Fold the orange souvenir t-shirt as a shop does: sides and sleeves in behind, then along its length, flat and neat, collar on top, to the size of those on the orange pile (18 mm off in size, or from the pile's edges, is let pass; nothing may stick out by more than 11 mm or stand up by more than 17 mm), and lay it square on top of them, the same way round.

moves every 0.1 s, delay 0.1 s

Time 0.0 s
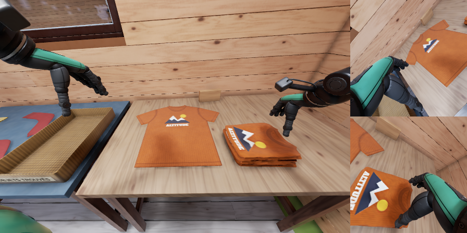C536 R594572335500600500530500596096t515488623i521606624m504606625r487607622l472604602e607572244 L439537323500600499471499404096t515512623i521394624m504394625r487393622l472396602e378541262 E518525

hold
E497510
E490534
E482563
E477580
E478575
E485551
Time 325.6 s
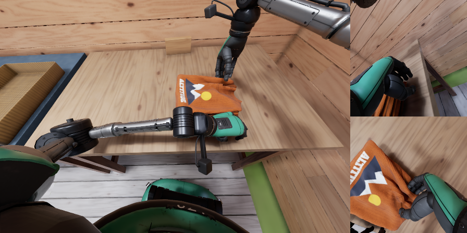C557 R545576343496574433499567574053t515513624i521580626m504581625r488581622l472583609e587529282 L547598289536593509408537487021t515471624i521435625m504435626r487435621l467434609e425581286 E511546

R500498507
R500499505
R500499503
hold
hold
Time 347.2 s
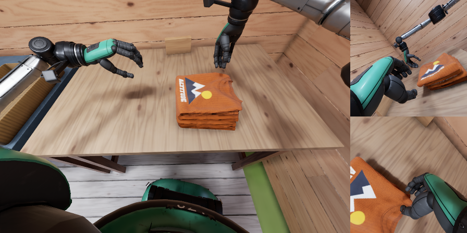C557 R545572358503586449495551586040t514520625i521574626m504574625r488575622l472577609e580525285 L466562338566574513427567486041t515481624i521425625m504425626r487425622l473423609e381556257 E511546

R498493497l500502500
hold
hold
hold
Rt505502500i500504500m500501500
Rt530517498i501522498m500512502r500505500l500501500
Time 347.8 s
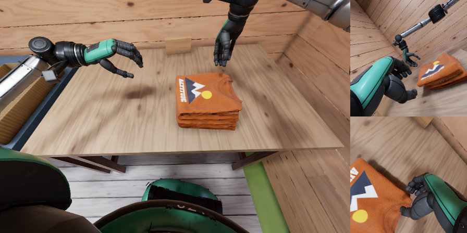C557 R545570357503586450495550586044t515517625i521576626m504576625r488576622l472578609e581524284 L466562338566574513427567486041t515481624i521425625m504425626r487425622l473423609e381556257 E511546

Rt550539485i503542491m500534501r498524500l497508499
Rt549558468i504556478m500557491r497544494l493521494
Rt521566456i504543477m500556482r496556480l490536483
Rt495553461i502522484m501538481r497543477l492532481
R500499500i501508492r498524483
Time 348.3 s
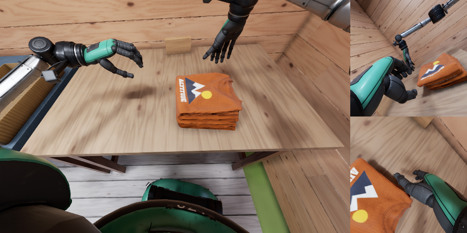C557 R545570357503586450495550586034t570591582i526638603m504642613r484635607l463612596e581524285 L466562338566574513427567486041t515481624i521425625m504425626r487425622l473423609e381556257 E511546

Rt491510492i501506493m500510491r499510491l498507493
Rt492504499m500507493l498506494
R500500499501499500500m500506494
R499500497503498501500t496502500i500501499
R499499495504496501500
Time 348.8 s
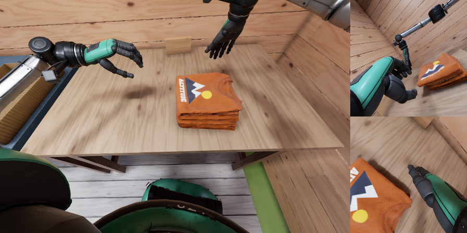C557 R544570357503587451494549587030t556604575i527643597m504653602r483644598l460623585e582524284 L466562338566574513427567486041t515481624i521425625m504425626r487425622l473423609e381556257 E511546

R499499494504495501500l500501498
R499499494504494502500
R498500493505494502500l500500499
R498500492505493502500l500499501
R497500491506492502500
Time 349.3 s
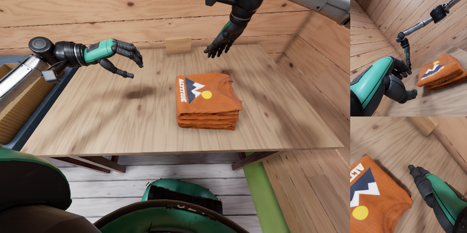C557 R544570354505591459484541590029t555604574i527644597m504654602r483644598l460623584e590525281 L466562338566574513427567486041t515481624i521425625m504425626r487425622l473423609e381556257 E511546

R498500491506492503500
R498500491507492503500
R497500490507491503500e518501488
R497500489508490503500
R497500489508489503500
